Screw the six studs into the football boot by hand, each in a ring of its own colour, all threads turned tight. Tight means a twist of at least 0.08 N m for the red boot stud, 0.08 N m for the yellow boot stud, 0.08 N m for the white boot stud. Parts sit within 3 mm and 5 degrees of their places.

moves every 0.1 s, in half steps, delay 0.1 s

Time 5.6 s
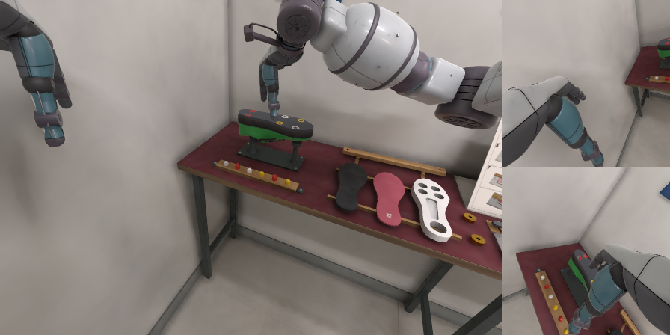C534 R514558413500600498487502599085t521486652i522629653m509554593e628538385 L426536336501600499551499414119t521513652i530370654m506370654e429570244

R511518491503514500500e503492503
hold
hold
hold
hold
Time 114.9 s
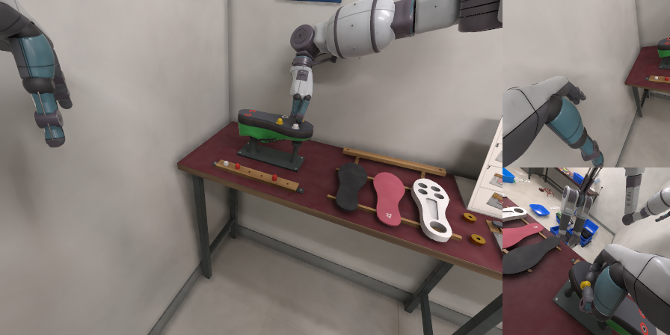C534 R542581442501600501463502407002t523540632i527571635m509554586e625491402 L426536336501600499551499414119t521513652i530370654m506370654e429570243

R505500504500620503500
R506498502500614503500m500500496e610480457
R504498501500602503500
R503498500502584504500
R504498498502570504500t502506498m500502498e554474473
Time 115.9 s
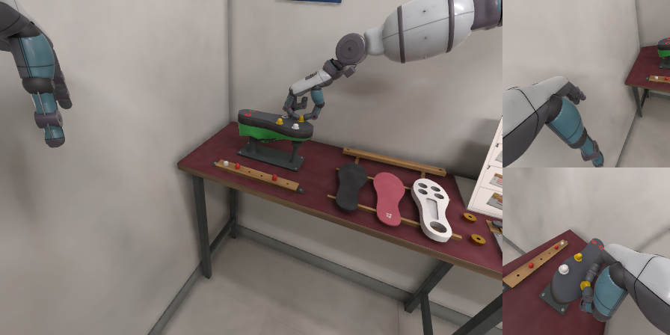C534 R544580444501600499405501532003t523541632i527572635m509556579e660481388 L426536336501600499551499414119t521513652i530370654m506370654e429570244

R501500498503548500500
R503500497503550500500
R503500497503556500500
R501500498502558501500
R500500497502560501500
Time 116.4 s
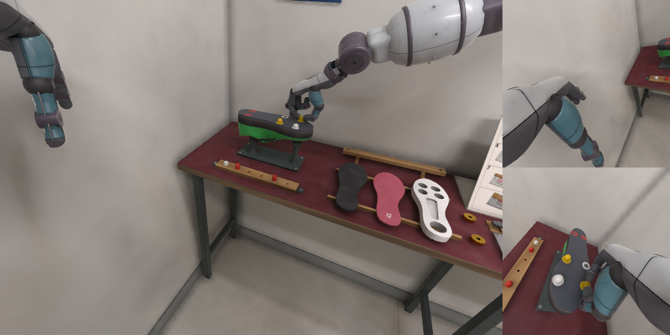C534 R545580443501600499429501570003t523541632i527572635m509556579e662481386 L426536336501600499551499414119t521513652i530370654m506370654e429570244

R500500497503566500500
R500500497501580498500e465514520
R500500494501592498500
R498500493503606497500e423514542
R498500493503616497500
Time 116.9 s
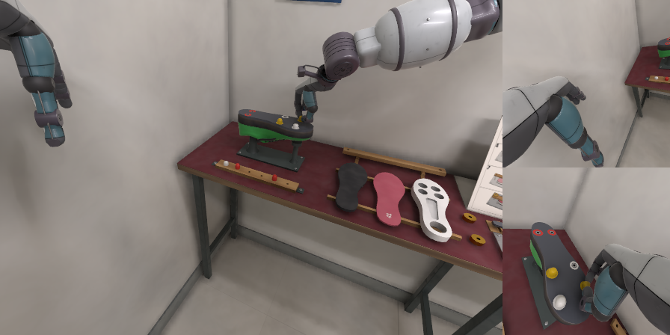C534 R545580443499600498489502599003t523541633i527572635m509556579e657485390 L426536336500600499551499414119t521513652i530370654m506370654e429570243

R497500495503622497500e388522549
R494500495503622497500t503506498i501495498
R494498495501622496500e385532537
R493500496500624494500e393536528
R491500498500624494500e402532520
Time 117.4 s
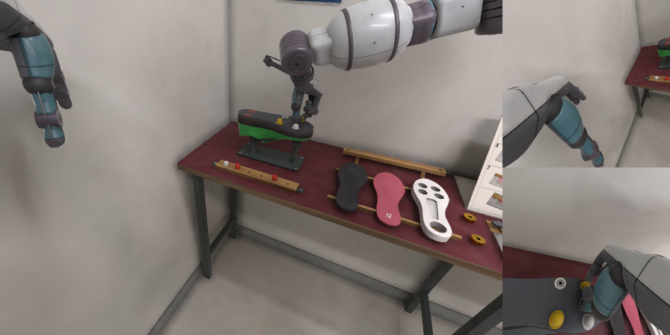C534 R545581441497600499582502557003t523541633i527572636m509556579e633492400 L426536336500600499551499414119t521513652i530370654m506370654e429570244

R492500501501620496500e411498519
R494500500500584497500e437476515
R496498502500538497500
hold
hold
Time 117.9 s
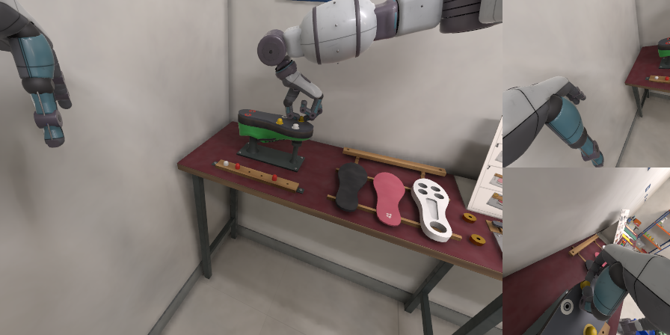C534 R544581440499600500599501490002t524542632i527573636m509556579e616492404 L426536336500600499551499414119t521513652i530370654m506370654e429570243

R499498504t502504498i501495497e493490502
R499498504500494500500t501502499i500498499e495476503
R500496503500462500500t500499500i500501500e506462502
R502496504500428500500
R505496504500404500500e548462493
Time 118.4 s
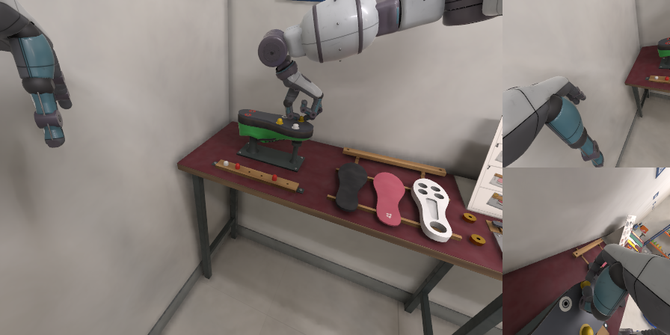C534 R544580441499600500600501507003t524541632i527575636m509556579e616488404 L426536336501600499551499414119t521513652i530370654m506370654e429570243

R505500504500390500500t500498500i500500499
R503500503500382500500t500497500i500502500
R503500503500380503500t500497500i500503500
R502500504500380503500t500499500m500500501e615482463
R503500505500378503500i499502500m500499507
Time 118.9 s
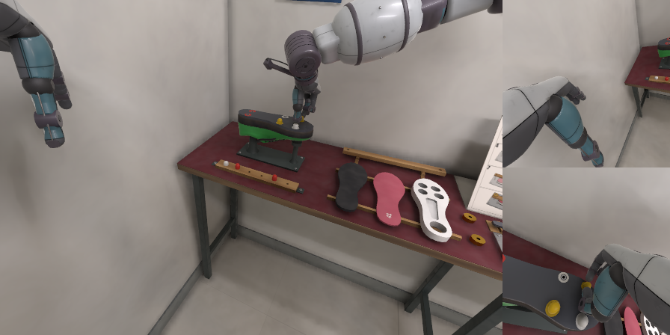C534 R545580442501600499548501588007t524538632i527576636m509556579e633481400 L426536336501600500551499414119t521513652i530370654m506370654e429570243

R500500506500382503500t500501501e607484454
R499498504499390504500m500500507
R497498503499400504500i500500499m500500507e572484461
R500498503499416504500
R497498503499432504500
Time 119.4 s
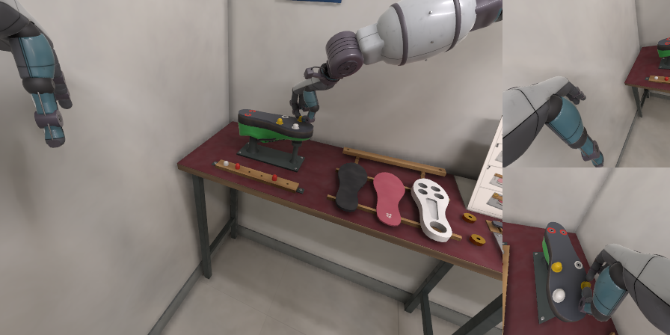C534 R544580443502600500455501589007t524539633i526578635m509555589e656477390 L426536336501600500551499414119t521513652i530370654m506370654e429570243

R499502502496440505500e512480492
R499502502497442503500m499500501
R497498503499448504500
R497500500497454503500m500500501
R499500502499458502500m500500501
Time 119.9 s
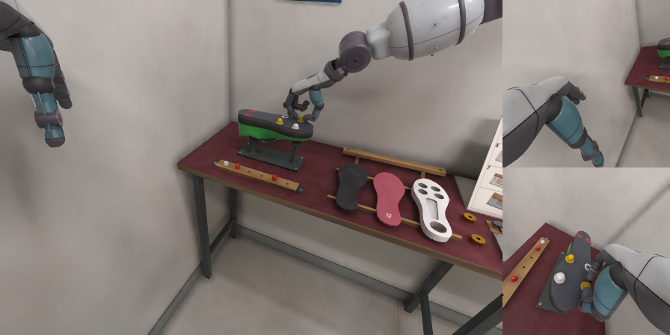C534 R544580443501600500417501555007t524539633i526578635m508555592e659472388 L426536336501600499551499414119t521513652i530370654m506370654e429570243

R497498503499460502500e497514503
R497500500497460500500e506538500
R498502499497456500500e507554498
R498498499500448500500
R498500499499442502500
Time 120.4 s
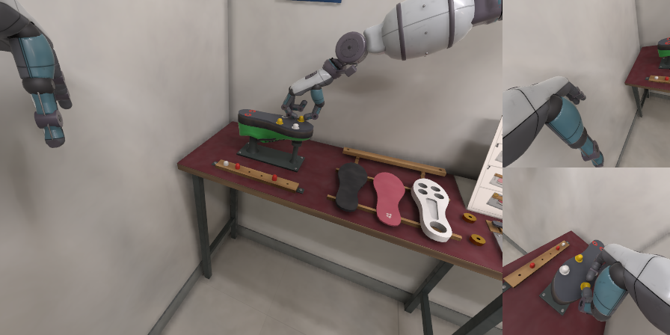C534 R543580443501600500402501521007t524539633i526578635m508554592e659477389 L426536336500600499551499414119t521513652i530370654m506370654e429570244

R496500499499440502500
R496502499499432502500
R496500499500418500500
R497502497500406500500e419522537
R497502497498394499500
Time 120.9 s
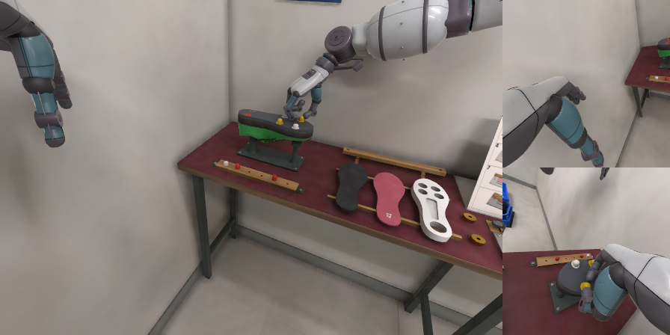C534 R543580443500600501409500459007t524539633i526578635m508554592e651487393 L426536336500600499551499414119t521513652i530370654m506370654e429570244

R496500499500384497500e385510544
R495504496500378497500
R498502496500378497500e378492536
R501500498501380496500e387478528
R503498500502380494500
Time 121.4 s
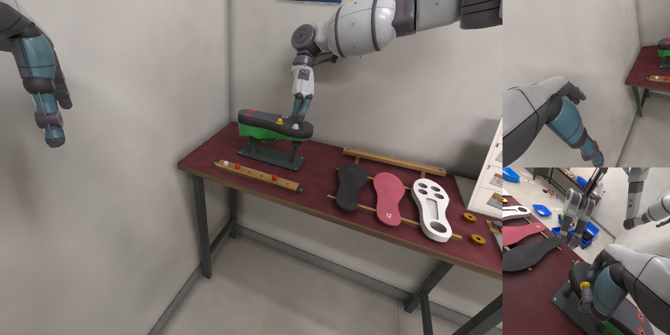C534 R542580442497600500488500401007t524539633i526578635m508554592e625490402 L426536336500600499551499414119t521513652i530370654m506370654e429570244

R505502497502378494500e423482514
R504500498501384496500
R503500503502422494500
R503506503502466494500t500501500i500499500e482490503
Rt500505500i500495500
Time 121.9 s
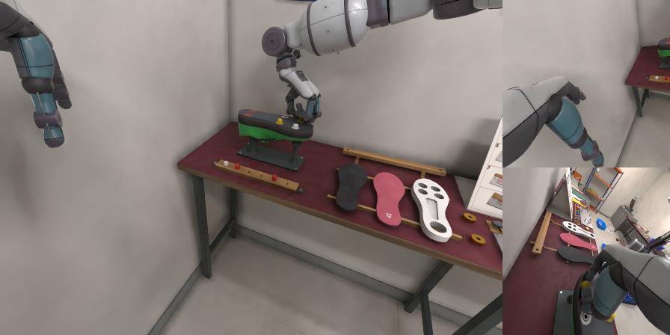C534 R543581441499600499568500427007t524539633i526578635m508554592e609485405 L426536336501600499551499414119t521513652i530370654m506370654e429570243

R502500501
Rt500501500i500495500
Rt501501499i501498499
Rt501507496i501493496m500500497
Rt502514493i502489493m500500496
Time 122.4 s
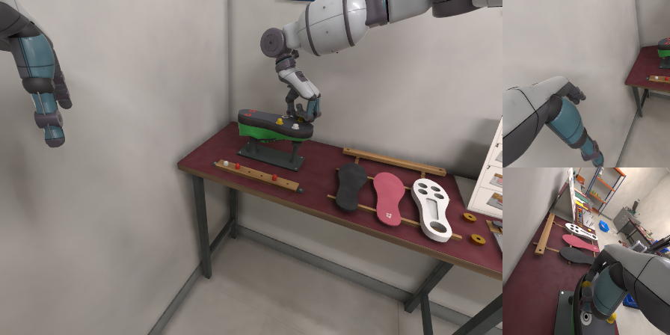C534 R543581441500600500569500428003t524541634i527574635m508554592e608484405 L426536336501600499551499414119t521513652i530370654m506370654e429570244

Rt502515492i502488493
Rt502515493i503487493m500500496
Rm500500496
Rm500500496
R502500501m500500496
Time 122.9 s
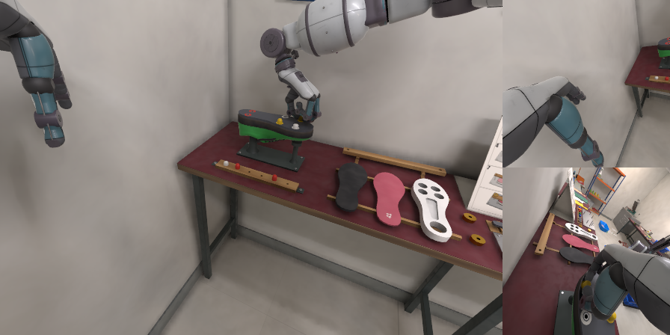C534 R543581441500600500569500428001t524542633i528573635m508555586e608484406 L426536336501600499551499414119t521513652i530370654m506370654e428570244

R502500501502506501500
R500500503502544501500m500500496
R497500503502588501500e528518495
R497502503500614500500m500501497
R497502503500622500500e571514487
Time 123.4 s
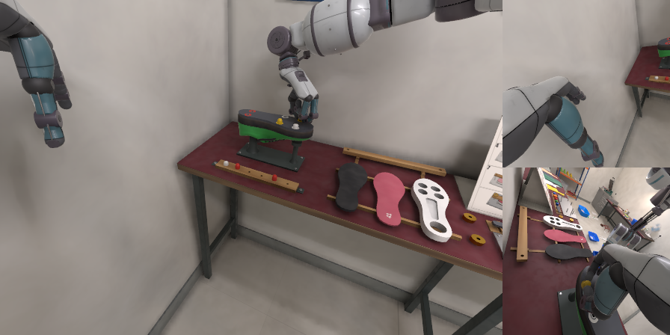C534 R543581441500600501535501406001t523543633i528573635m508555580e611486405 L426536336501600499551499414119t521513652i530370654m506370654e429570244

R499502502500624503500
R499500502500624503500e610500475
R500500503500622503500
R500500503502622501500e619486462
R502500501502614501500
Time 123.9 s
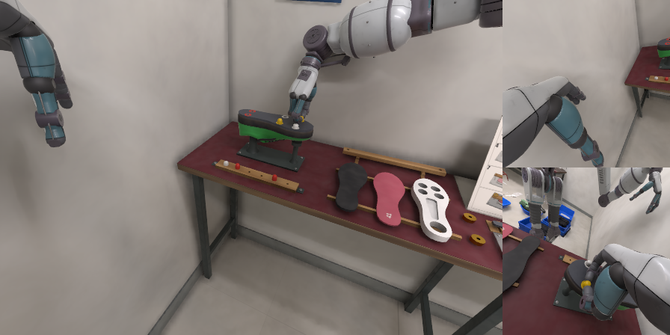C534 R543581443502600500433501425002t523542633i529573635m508556579e633488400 L426536336501600500551499414119t521513652i530370654m506370654e429570243

R502500501500606503500e597476459
R500498500502592504500
R500498500503574503500
R498500499502560501500t505515493i501487494
R500500500502556501500e522466487
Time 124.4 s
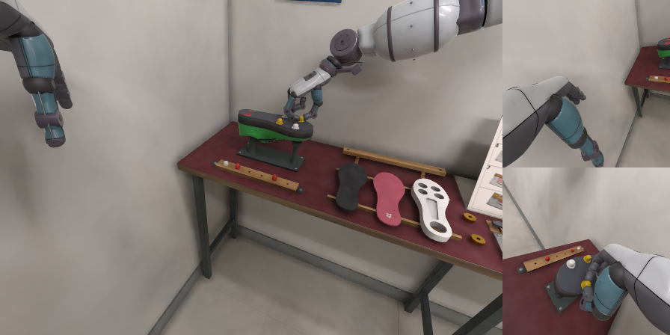C534 R544581443501600500400501497002t523542633i528573635m508556579e655483391 L426536336501600499551499414119t521513652i530370654m506370654e429570244

R500500500502554501500
R500500500502550501500
R498502499500548500500e510480495
R500502500501546498500
R500502500501544498500
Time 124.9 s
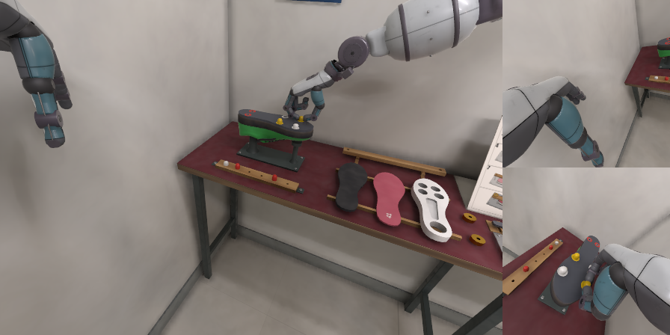C534 R544581443500600499409501542002t525542633i527573635m508556579e659475388 L426536336501600499551499414119t521513652i530370654m506370654e429570243

R500500500501544498500
R500500500501548498500
R500502500501556498500
R500500500503562500500
R500500500503564500500e484516510
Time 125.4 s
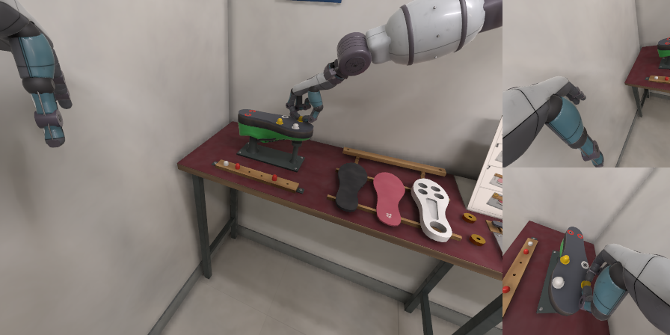C534 R545581443500600499436501577002t525542633i527573635m508556579e661477387 L426536336500600499551499414119t521513652i530370654m506370654e429570244

R500500500501574498500
R498500499500590497500
R498500499500606497500e421514541
R497500497503616497500
R497500497501620496500e388516549
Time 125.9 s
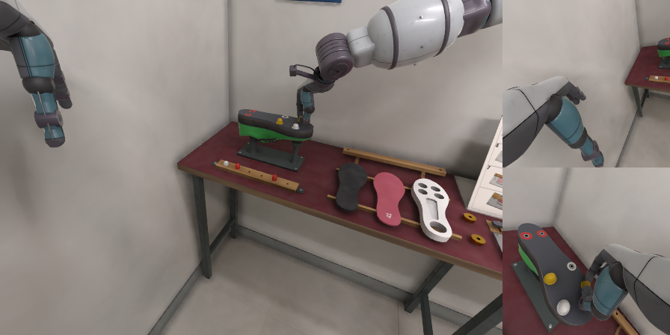C534 R545581442498600499508502600002t525542633i527573635m508556579e652482393 L426536336500600499551499414119t521513652i530370654m506370654e429570244

R497502497501622496500
R497500497500622494500e387528535
R497500497498624496500
R495500496498606496500e416530518
R497502497498562496500
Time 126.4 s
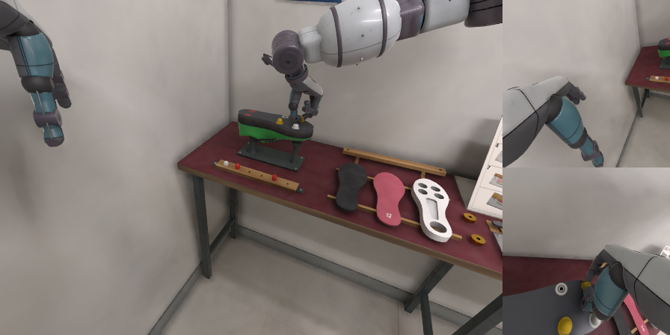C534 R544581441498600500591502541001t521542633i528573635m508556579e627488402 L426536336500600499551499414119t521513652i530370654m506370654e429570244

hold
hold
hold
Rt505509496i501492496
R499500502t501502499i500499499
Rt500499500i500501500
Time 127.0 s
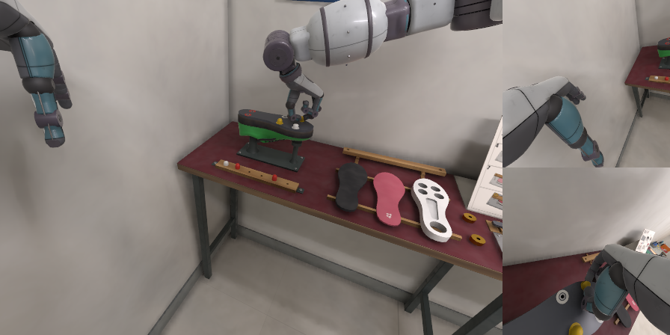C534 R544581441499600500597501525001t520543633i528572635m508556579e621491403 L426536336500600499551499414119t521513652i530370654m506370654e429570244

hold
Rt501498500i500501500
Ri500501500
Rt501495500i500504500
Rt502491502i499509500m500499506
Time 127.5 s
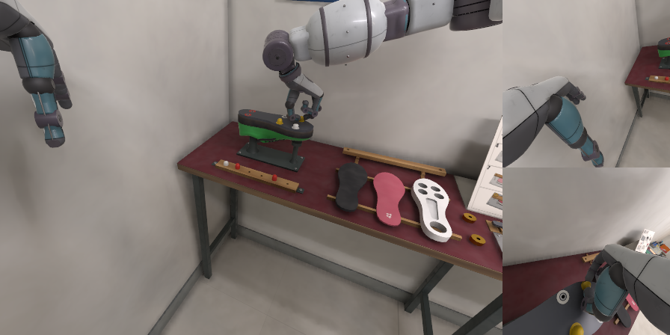C534 R544581441499600500597501525004t520540633i528575635m508556579e621491403 L426536336501600499551499414119t521513652i530370654m506370654e429570244

Rt502494501i498508500m500500507
Rt503498500i499504500m500500507
Ri499500500m500500507
R500496500m500499506
R500492500m500499505
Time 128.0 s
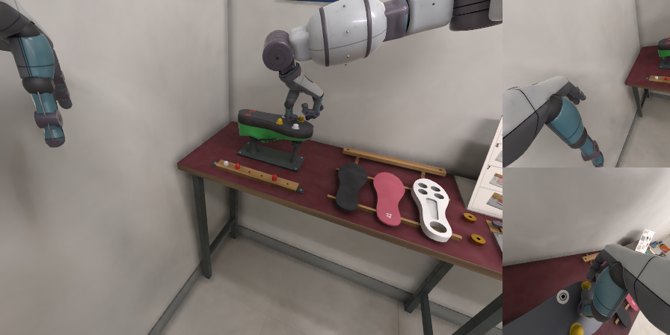C534 R544581441500600500597501525014t524534633i526582635m508555589e621491403 L426536336500600499551499414119t521513652i530370654m506370654e429570244

R500488500
R494480498500494500500
R475468492500480500500
R449462486500462500500
R420468477500448500500e465472507
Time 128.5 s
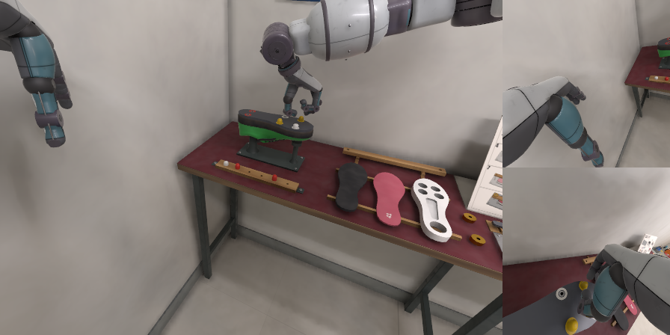C534 R541575440499600500594501534013t524534633i526582635m508554592e621489403 L426536336500600499551499414119t521513652i530370654m506370654e429570244

R400478470500438500500e451474508
R388486468500434500500e445480509
R388502468500434500500e444490508
R388512468499434502500e445496506
R390520470500434503500e448498503
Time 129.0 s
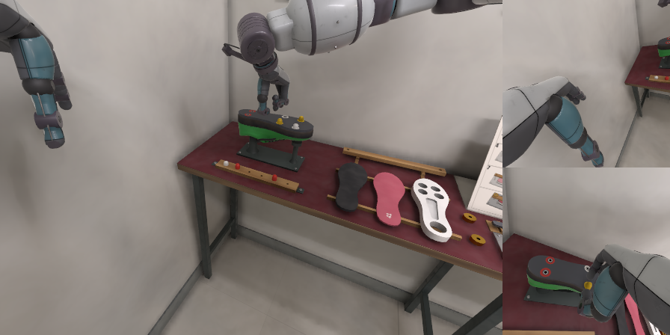C534 R515572432501600499562500578013t524534633i526582635m508554592e609483405 L426537336501600499551499414119t521513652i530370654m506370654e429570243

R394534468500434503500e451506503
R402548470500436503500e457514501
R418560476499440502500e469524500
R438566484500450503500e479528498
R459576489500466503500e481536497
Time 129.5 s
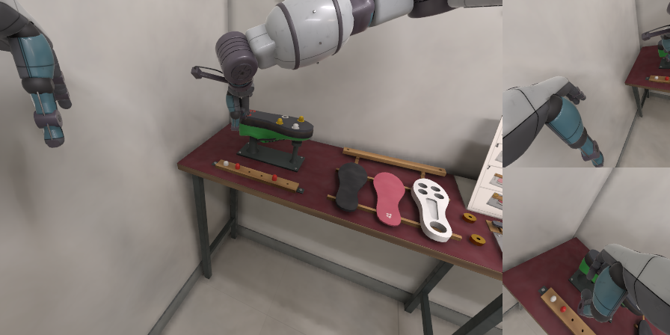C534 R490582425501600499511500599013t524534633i526582635m508554592e595485406 L426536336500600499551499414119t521513652i530370654m506370654e429570244

R475584492500480503500e481544495
R485598496e478554492
R491600498e478556492
R497586500e484550491
R502558501e492534494
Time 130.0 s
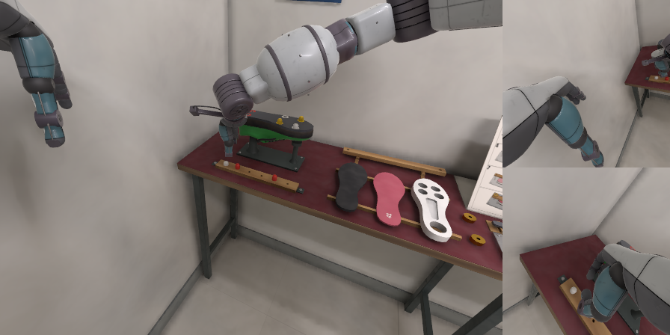C534 R484605423501600499498501600013t524534633i526582635m508554592e589496404 L426537336500600499551499414119t521513652i530370654m506370654e429570243

R502526501
hold
hold
hold
hold
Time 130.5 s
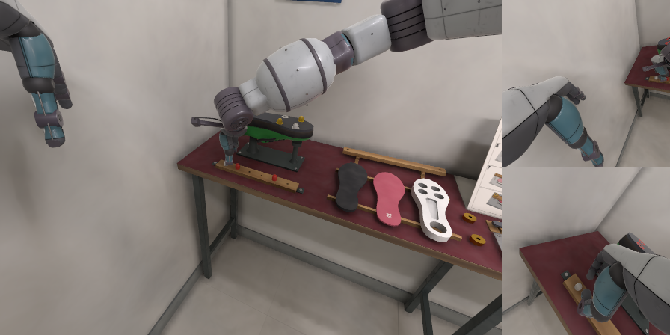C534 R484610424500600500498500600013t524534633i526582635m508554592e587501404 L426536336500600499551499414119t521513652i530370654m506370654e429570243

R496512499
R490522499
R490528499
R492526501
R494522500
R497518500
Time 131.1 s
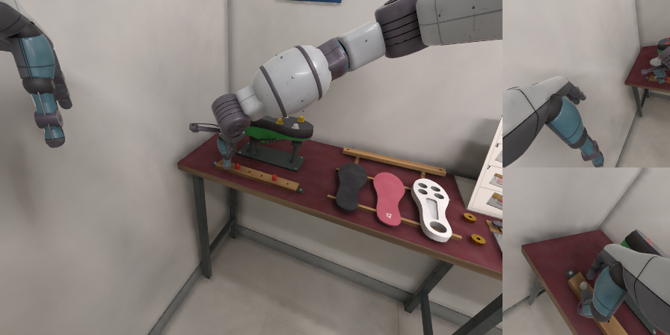C534 R483615424500600499498501600013t524534633i526582635m508554592e585505403 L426536336500600499551499414119t521513652i530370654m506370654e429570243

Re496500499
R500502500
hold
hold
hold
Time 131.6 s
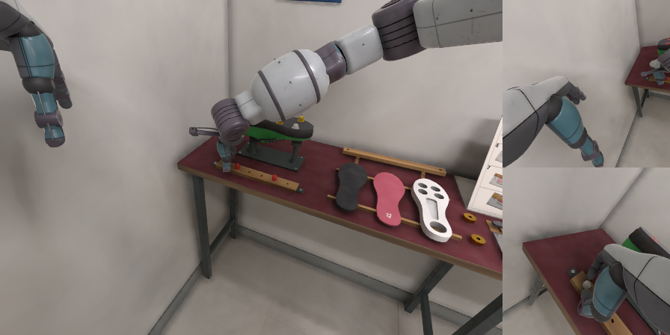C534 R482617424500600500498500600013t524534633i526582635m508554592e584505402 L426536336500600499551499414119t521513652i530370654m506370654e429570243

R500504500
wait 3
Rt500503500i500497501
Rt500504500i500496501
Rt500504500i500496501
Rt500503500i500495500
Ri500495500
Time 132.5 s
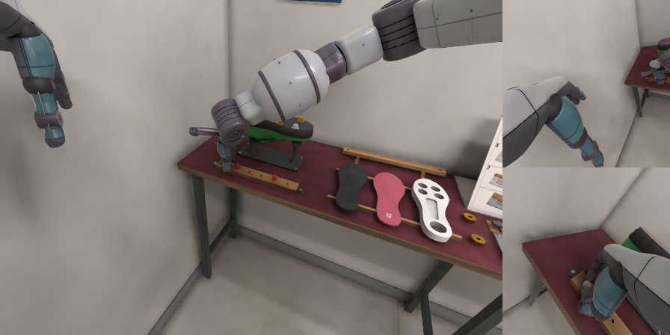C534 R482617424500600500498500600008t524538633i526578635m508554592e584506402 L426536336501600499551499414119t521513652i530370654m506370654e429570243

Rt500502500
Rt500503500i500496501
Rt500499499i500500501
Rt500501498i500498499m500500498
Rt501503498i501497498m500499496
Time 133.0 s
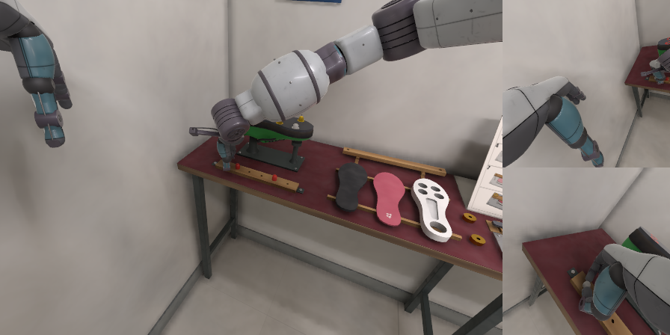C534 R482617424500600500498500600004t524540634i527574635m508554592e584506402 L426536336500600499551499414119t521513652i530370654m506370654e429570243

Rt501504498
Rt501505499i501495499m500500496
Rm500500496
Rm500500496
Rm500500496
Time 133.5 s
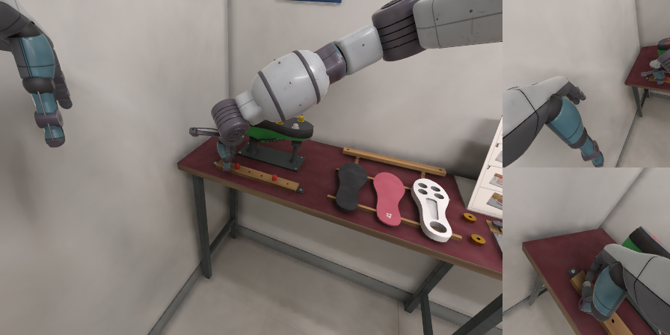C534 R482617424500600500498500600002t524541632i527573635m509554587e584506402 L426536336500600499551499414119t521513652i530370654m506370654e429570243

R498500499m500500496
R498494499m500500496
R498488499
R500480500m500501498
R501468498500492500500
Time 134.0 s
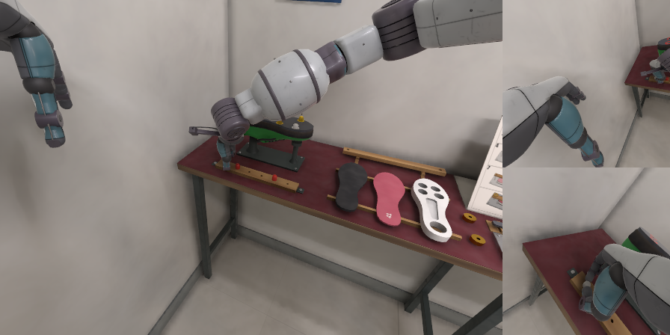C534 R482616424500600500498500600002t524541633i527573635m509554581e584505402 L426536336501600499551499414119t521513652i530370654m506370654e429570243

R503452500500478500500t501506498i501494498m500502499e527460512
R502436501500454500500m500502499e548438514
R502424504497426500500e572424514
R506420505497408500500e588416511
R512422505497402500500e583412507
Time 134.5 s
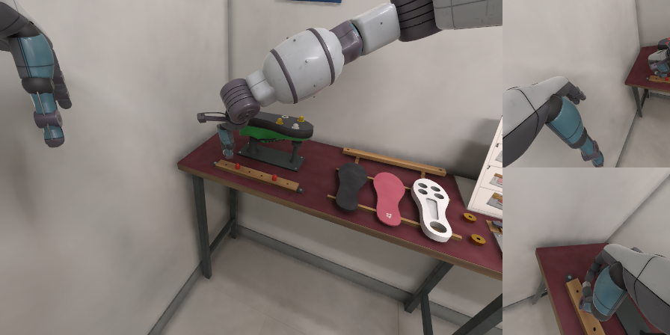C534 R482603424501600500468500595003t524541633i527572635m509556579e593494405 L426536336501600500551499414119t521513652i530370654m506370654e429570243

R515434507497410500500e564414502
R515446510497428503500e541420498
R515460510496444502500
R516470509497450500500
R515468510497454500500
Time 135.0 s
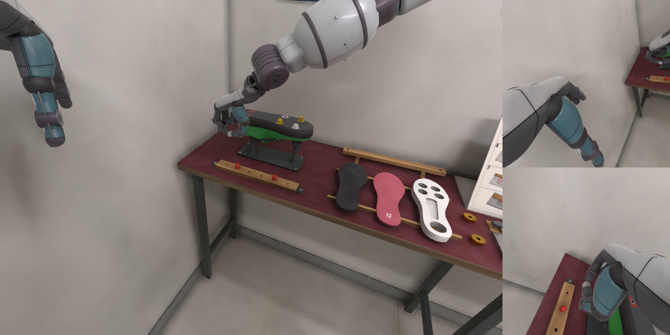C534 R486588425501600500414501551003t524541633i527572635m509556579e607473405 L426536336501600499551499414119t521513652i530370654m506370654e429570243

R515474510497462500500e482432493
R514480512497468500500e501470496
R514486509498472499500e528518500
R515486510500472500500e550552503
R516486509499470502500e557568501
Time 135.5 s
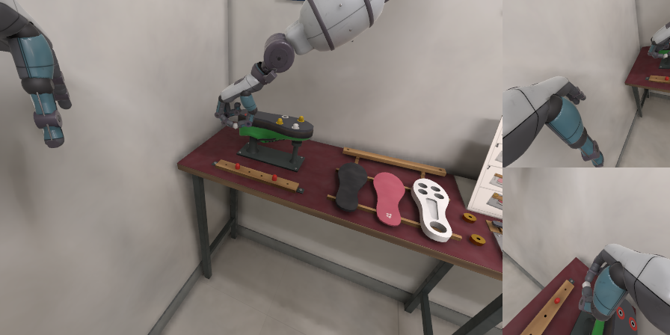C534 R489581428501600500402501520003t524541633i527572635m509556579e607462404 L426536336501600499551499414119t521513652i530370654m506370654e429570243

R517486511499470502500e551572499
R517484511500470500500e542570496
R524486512498458499500e539586494
R534482518498446499500e531590492
R540482524499438502500e512568495
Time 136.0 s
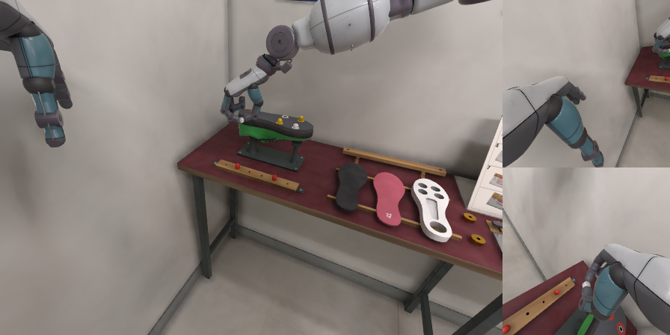C534 R494577430501600501400501491003t524541633i527572635m509556579e620480404 L426536336501600499551499414119t521513652i530370654m506370654e429570244

R546482529499428502500e488540498
R552484531498418499500e465526504
R557486535498410499500e447518507
R563492540500404497500e430510509
R563496540500402497500e421502510
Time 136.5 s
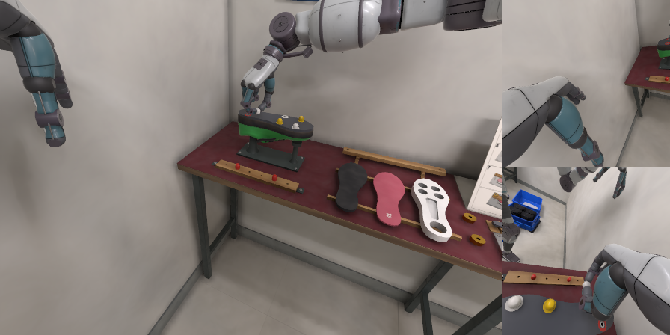C534 R507573437499600501427500432003t524541633i527572635m509556579e617492404 L426536336500600499551499414119t521513652i530370654m506370654e429570244

R560498537500408497500e423496508
R552504531500422494500e434496507
R541500526501438496500e449492504
R534506521502456494500
R533512520502474494500
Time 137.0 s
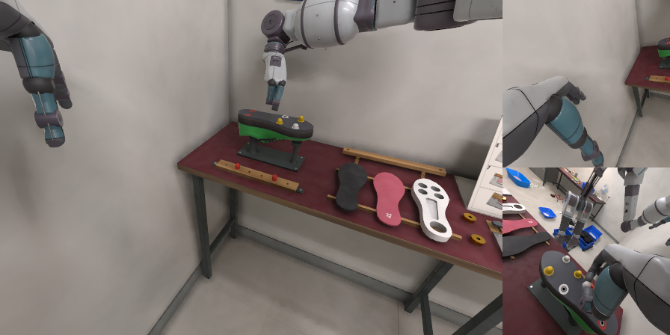C534 R521573446498600500491499400003t524541633i527572635m509556579e602492405 L426536336500600499551499414119t521513652i530370654m506370654e429570244

R527514515
R515510510
hold
Rt501505499i501494497
hold
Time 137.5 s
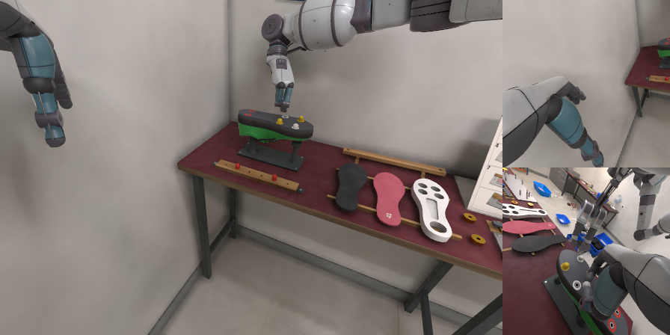C534 R527575449500600500503500400003t524541633i527572635m509556579e601493405 L426536336500600499551499414119t521513652i530370654m506370654e429570244

hold
hold
R511508496500498500500
R521516494
R521520494
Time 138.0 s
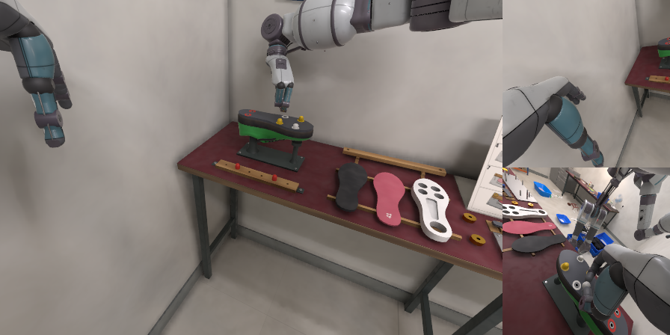C534 R527575449500600501503501400003t524540634i527572635m509556579e601493405 L426536336501600499551499414119t521513652i530370654m506370654e429570244

R513516498
R503510497
hold
hold
hold
